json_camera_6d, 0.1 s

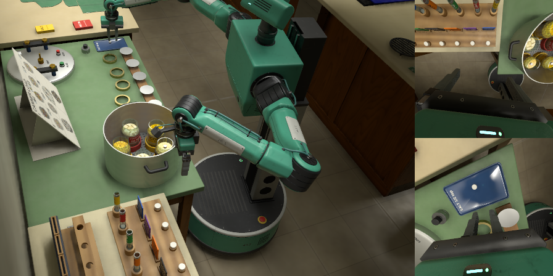R -501 -530 2281, -11 70 71, 98 -6 21, 26. L -84 65 1394, -12 69 71, -21 -72 67, 110. Base. Camera 1392, 12 -69 -71
{"right": {"position": [-0.501, -0.530, 2.281], "rotation": [-0.186, -0.717, 0.672, 0.976, -0.055, 0.211], "gripper": 0.026}, "left": {"position": [-0.084, 0.065, 1.394], "rotation": [-0.971, 0.066, -0.231, -0.207, -0.717, 0.666], "gripper": 0.110}, "base": [0.000, 0.000, 0.000]}

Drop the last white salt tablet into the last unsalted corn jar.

{"right": {"position": [-0.524, -0.549, 2.326], "rotation": [-0.297, -0.712, 0.637, 0.947, -0.135, 0.291], "gripper": 0.026}, "left": {"position": [-0.084, 0.065, 1.394], "rotation": [-0.971, 0.067, -0.230, -0.207, -0.717, 0.665], "gripper": 0.110}, "base": [0.000, 0.000, 0.000]}
